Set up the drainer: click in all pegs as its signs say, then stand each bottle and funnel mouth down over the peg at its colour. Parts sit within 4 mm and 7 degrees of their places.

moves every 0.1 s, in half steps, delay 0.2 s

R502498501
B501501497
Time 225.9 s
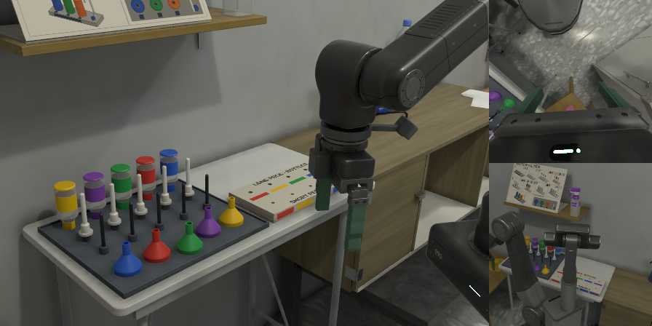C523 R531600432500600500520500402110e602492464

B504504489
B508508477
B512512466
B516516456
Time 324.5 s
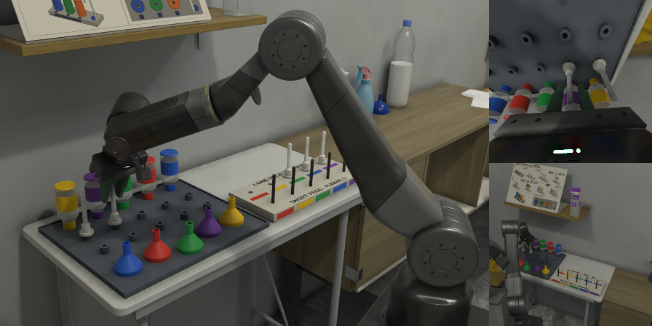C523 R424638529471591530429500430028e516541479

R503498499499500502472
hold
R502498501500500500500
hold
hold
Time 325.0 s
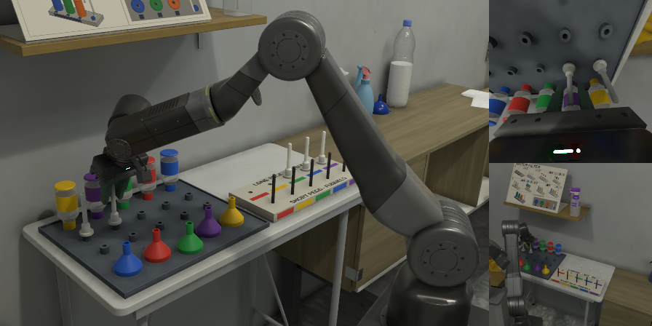C523 R425639529470591530429500430028e516541479

hold
hold
hold
R502482501
R506464502
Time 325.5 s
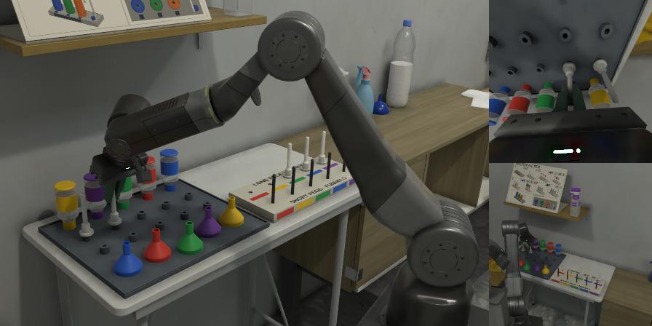C523 R424639530470591530429500430009e516542479

R523458512
R544462525
R569470540
R587480550
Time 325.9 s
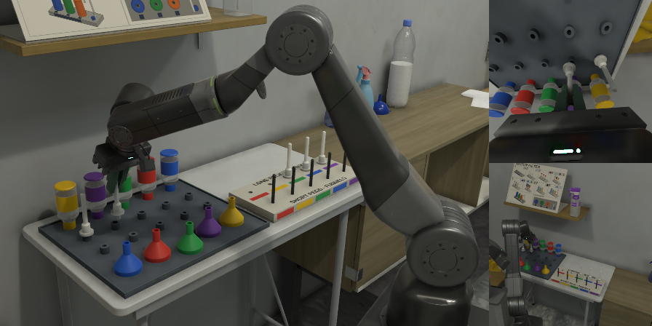C523 R427632531470591530429500430009e519539479

R594490554
R595494557
R595494557501502498500
R596494555
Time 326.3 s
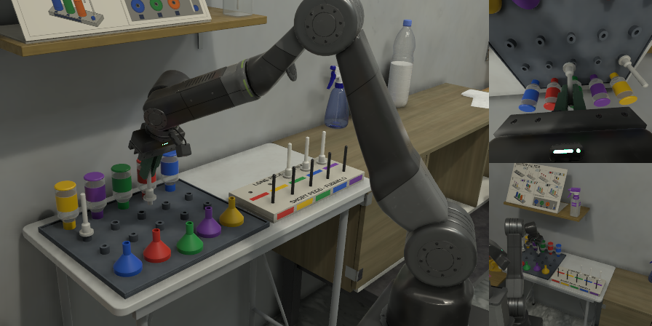C523 R445629542470591530429500430009e531532482

R596496555
R594496554
R594496554500502500500
R594496554
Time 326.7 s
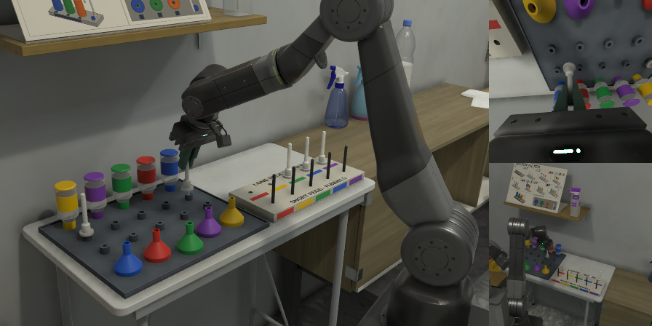C523 R466628554471591530428500430009e542527486

R596496555
R596496555
R596494555
R594496554
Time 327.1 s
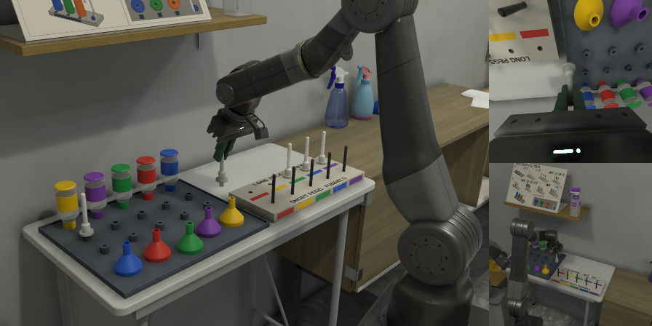C523 R486628566470591530428500431009e552524488

R592500553
R587502550
R570508538
R546512526
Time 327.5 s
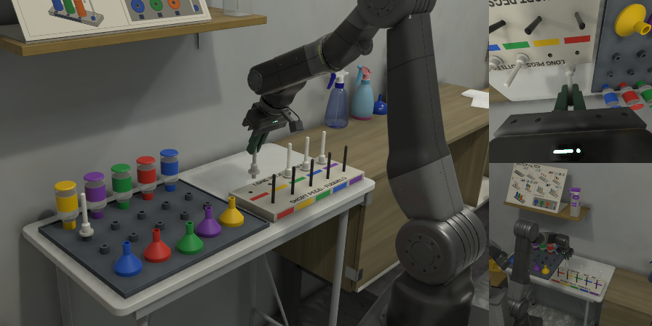C523 R506627578470591530428499431009e559523492

R523510512
hold
hold
R501498498
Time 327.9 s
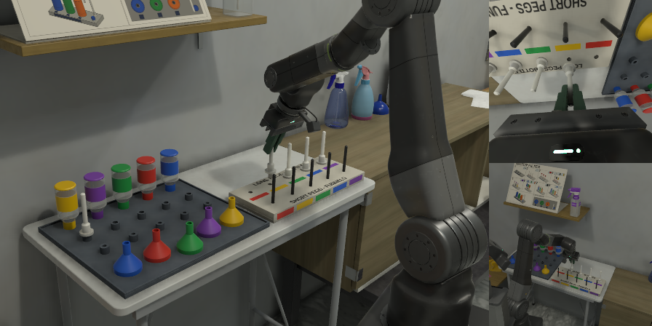C523 R515630583471591530428500431009e562523495

R501502498
R500516500
R498530499
R499526497
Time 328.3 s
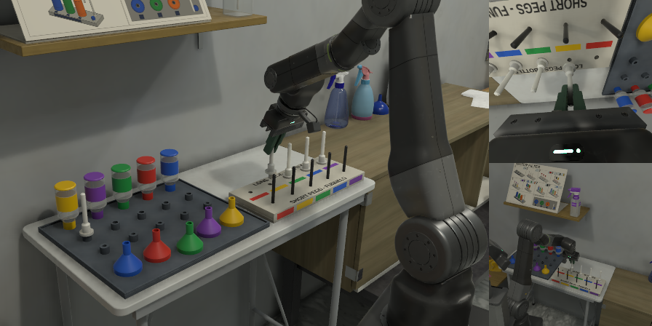C523 R515630583471591530428500431009e562523495

R497514495
R501512496
R502516501
R501522503
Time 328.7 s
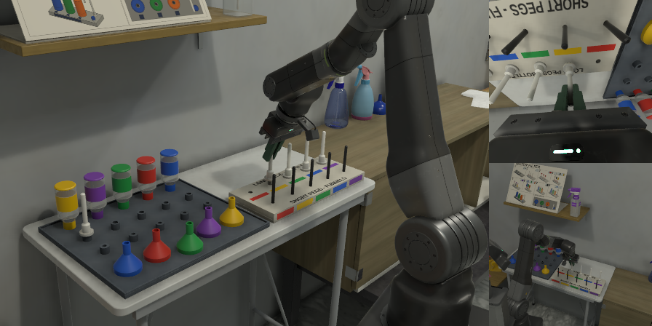C523 R514634583471591531428500431009e560524497

R500518500
R498516499
hold
hold
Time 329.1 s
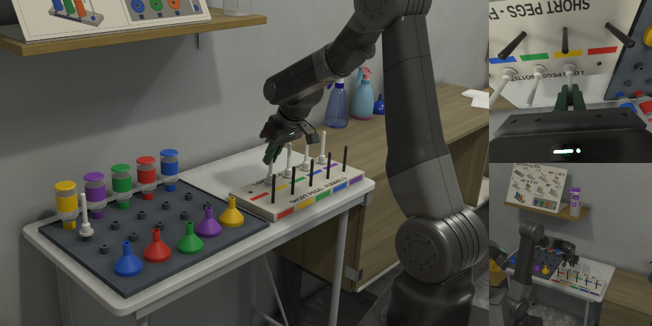C523 R514637582471591530428500431009e559525499

R497522501
R497532503
R497534503
hold
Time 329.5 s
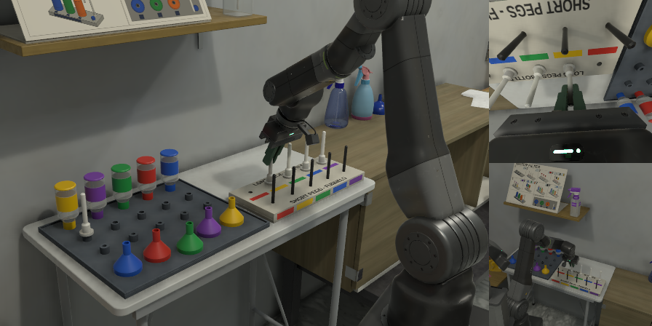C523 R514637582471591530428500431009e559525499

R497512501
R500498500
R501494498
hold
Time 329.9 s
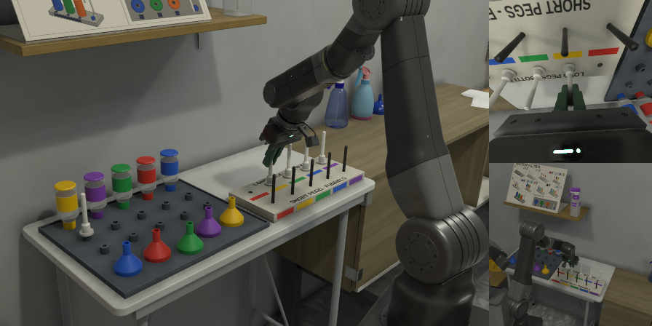C523 R514638583471591531428500431009e559525500

hold
R501494498500500500519
hold
hold
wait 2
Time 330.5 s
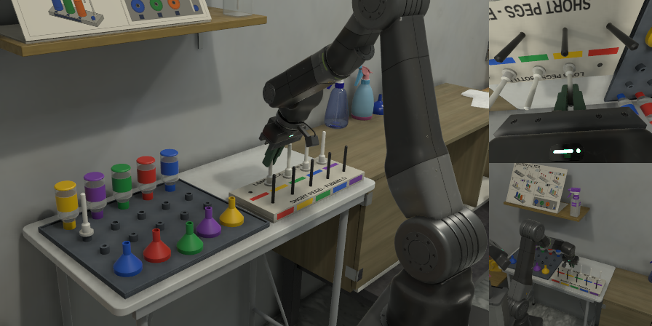C523 R514638583471591530428500431012e559525499

hold
R501480498
R499446497
R494416494
R489398490
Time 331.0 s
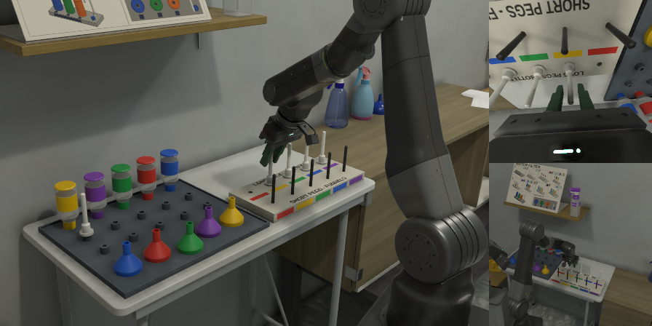C523 R514636583471591530428500431028e560525498

R477394482
R463400473
R444422460
R425452448
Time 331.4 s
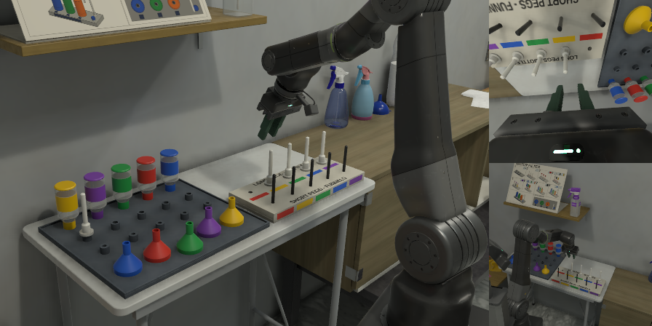C523 R512616581471591530428500431028e565521489

R413482440
R409504436
R409516436
R409520436
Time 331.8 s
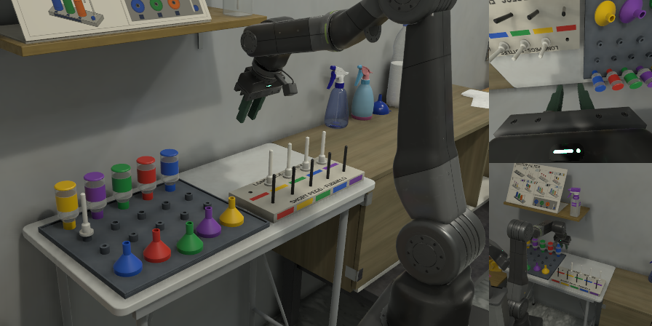C523 R496605570471591530428500431028e564519482

R409520438
R409520438499498502500
R411520437
R411520437
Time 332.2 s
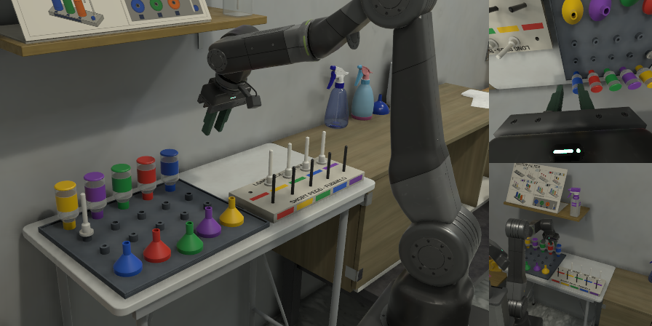C523 R476609557471591531428500431028e556521481

R411520437
R411520437
R409520436
R409520438
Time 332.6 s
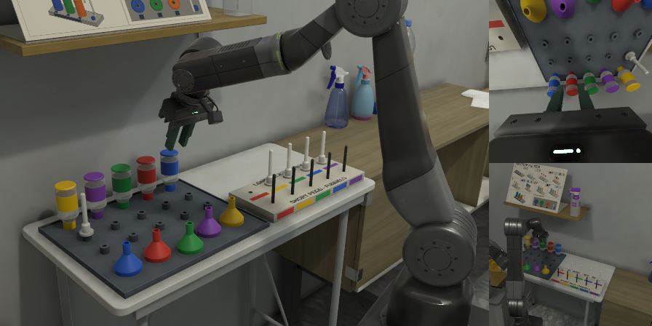C523 R457613544471591530428500430028e545524480

R411520439
R413518440500498500500
R413518438
R413522440
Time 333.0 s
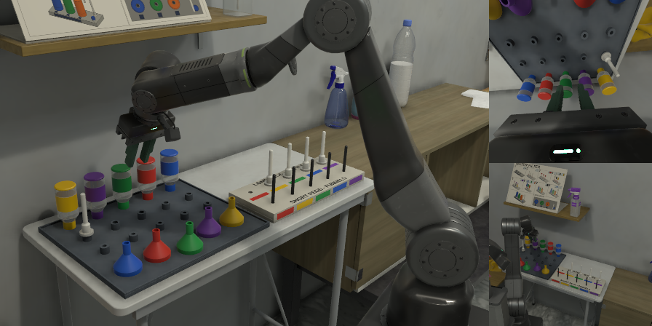C523 R437618531471591530428500430028e532531477

R425522448
R445522461
R468514477
R488506492
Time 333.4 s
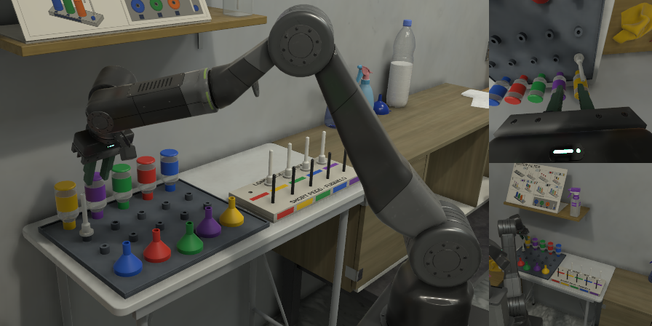C523 R418623518471591530429501430028e518539473

hold
hold
hold
hold
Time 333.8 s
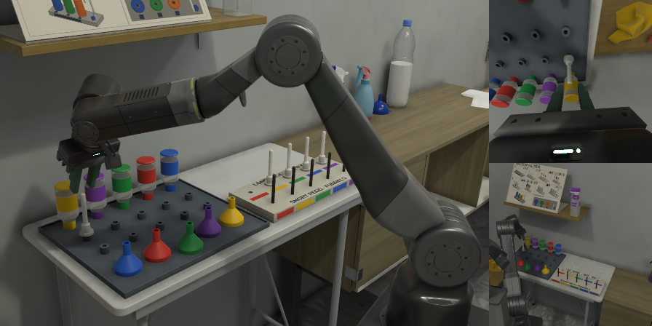C523 R413625515471591530429500430028e514542472

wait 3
R498532506
R494564511
R494568511
R497546508
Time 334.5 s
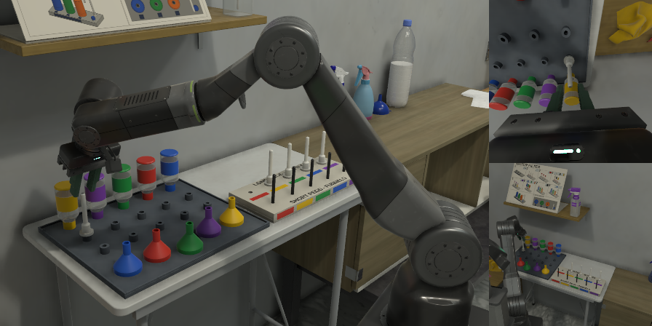C523 R413630516471591530429500430028e513543472

R501522504
R501506503
hold
R502498501500500500472
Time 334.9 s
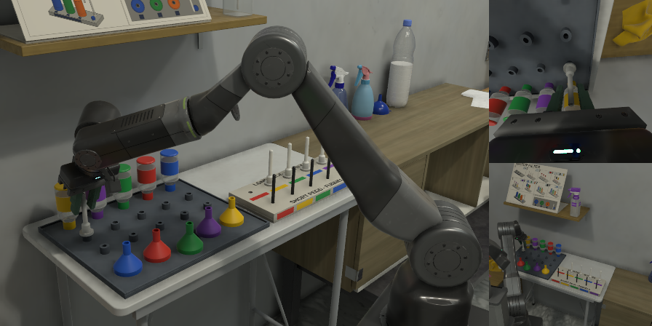C523 R412639517471591530429500430028e509547474

hold
hold
hold
hold
hold
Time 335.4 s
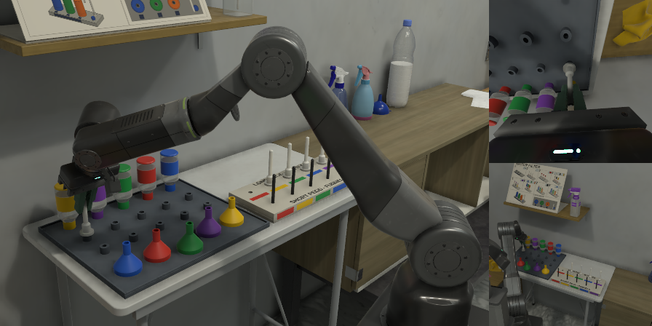C523 R412639517471591530429500430009e509547474

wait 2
R502480501
R506464502
R523458512
R546462526
R568470542
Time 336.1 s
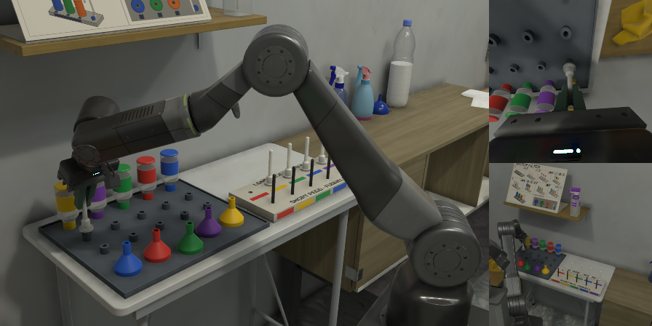C523 R412635517471591530429500430009e510546474

R585480549
R596490555
R596494555500502500500
R595494557
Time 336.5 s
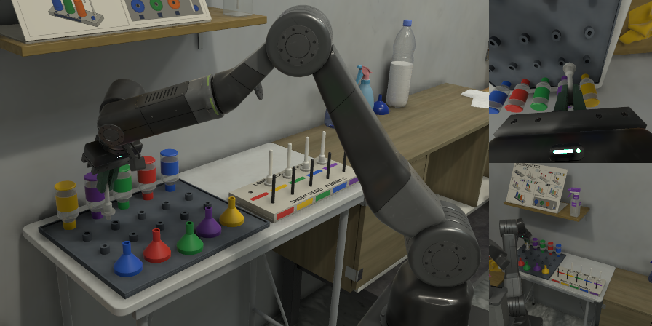C523 R425629525471591530429500430009e520538476

R595494557
R596496555
R596496555
R594496554
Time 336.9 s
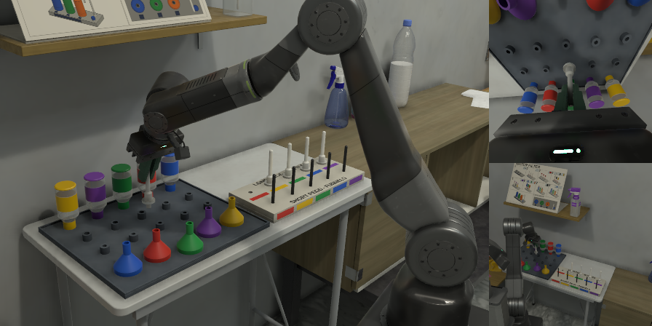C523 R446628537470591530428500430009e533530480

R594496554
R596496555
R596496555
R594496554500502500500
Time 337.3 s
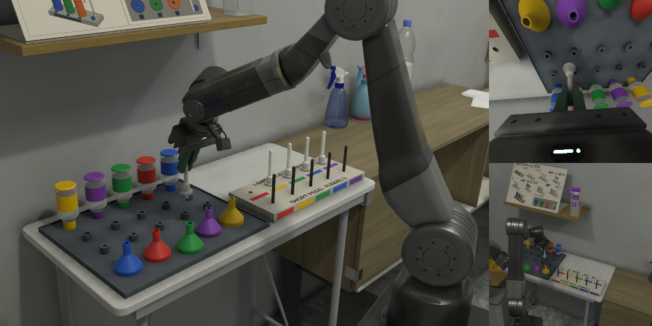C523 R466628549471591530428500430009e545525483

R594496554
R592498553
R589502550
R569510540
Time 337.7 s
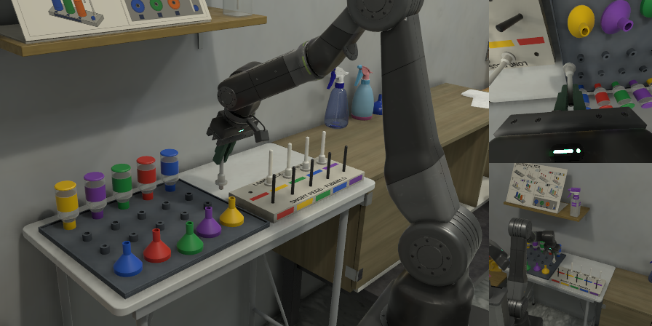C523 R486627561470591530428499431009e554522486

R546514526
R523510512
hold
hold
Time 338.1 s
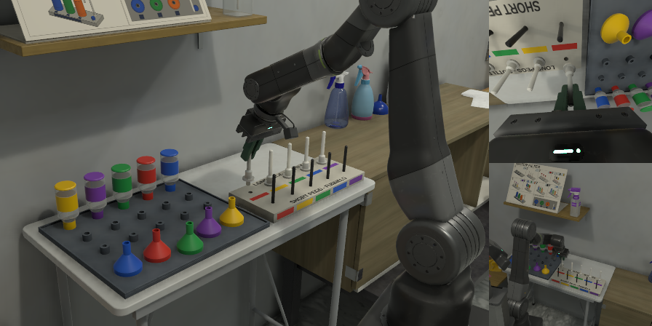C523 R501629570470591530428499431009e559522489

R500498500
R500500500
R500516500
R498530499
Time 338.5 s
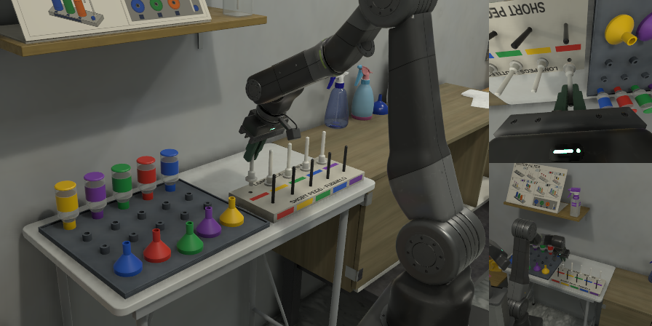C523 R502630570471591530428500431009e559522489

R497526497
R497514495
R501510496
R504516501
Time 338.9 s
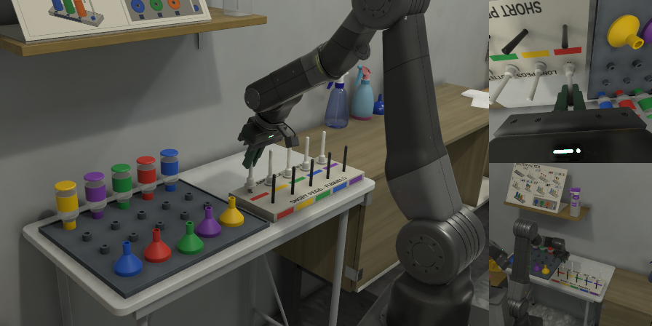C523 R501634570471591530428500431009e557523491

R501522503500500500500
R500516500
R498510499
hold
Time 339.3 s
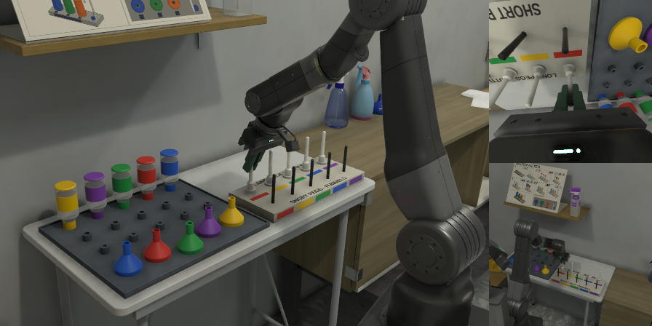C523 R502637570471591530428499431009e556524492

R499510502
hold
hold
R497516501
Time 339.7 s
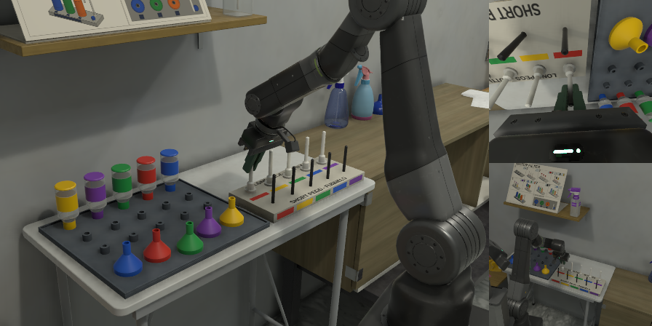C523 R502637570471591530428500431009e556524493

R497522503
R497524503
hold
R499508502
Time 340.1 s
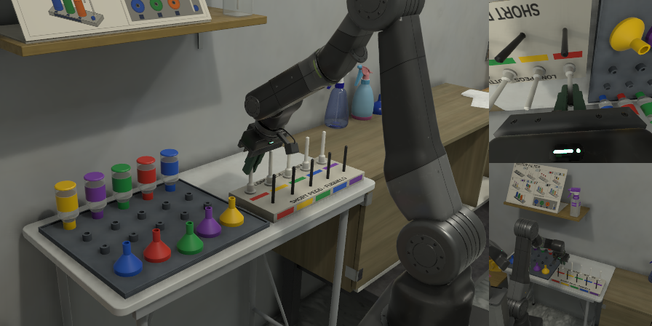C523 R501638570471591530428500431009e555524493

R500498500
R500496500
hold
hold
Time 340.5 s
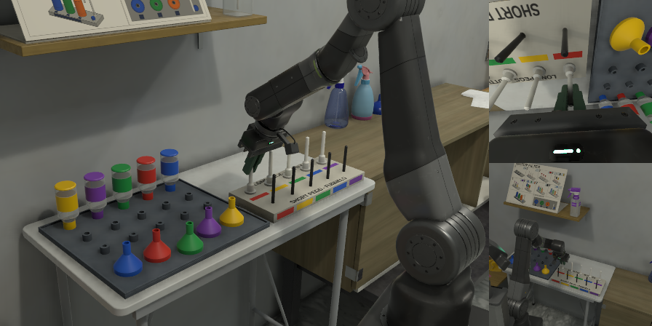C523 R501638570471591530428500431009e555524493

R501494498502500501519
hold
hold
hold
hold
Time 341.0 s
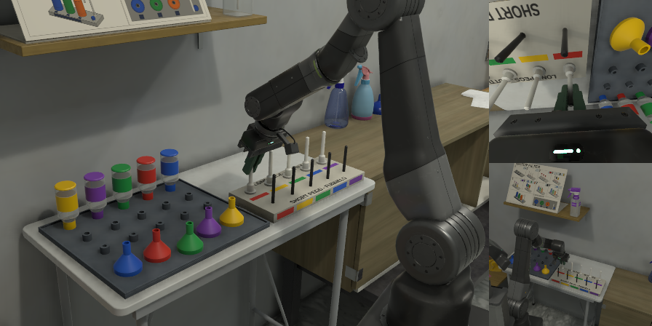C523 R501638570471591530428500431009e555524493

R503498499
R504484495496500499500
R508452488493500496500
R511420478490500491500
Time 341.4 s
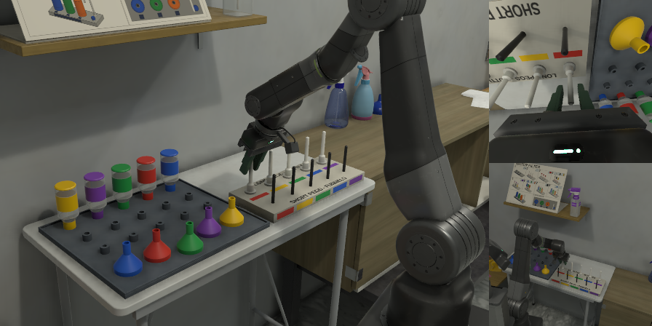C523 R502637570471591530428500431028e555524493

R511404466488500485500
R495418450484498484500
R471450429482498484500
R454492417482500484505
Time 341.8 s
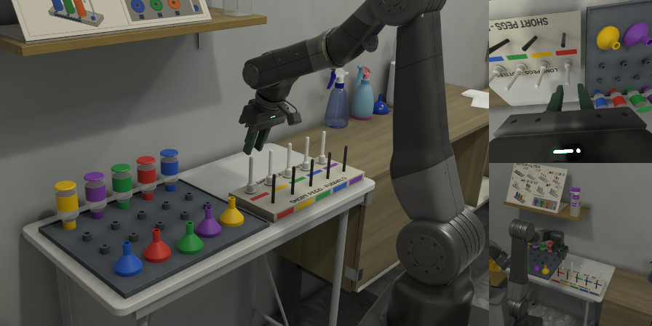C523 R503620565478595523428500431028e562521486

R447526413483500482500
R448548415482498484500
R449556418484498484500
R450560420485500487500
